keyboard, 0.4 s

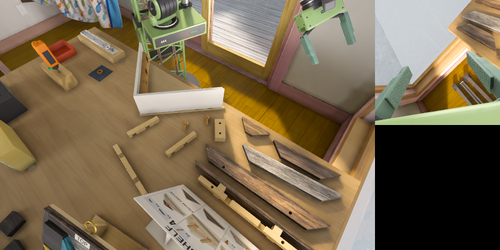R 409 395 520, 45 67 -59, -89 31 -34, 104. Base. Camera 703, -4 83 56, 100 5 0

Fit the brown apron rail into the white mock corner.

B -87 -37 -8.5
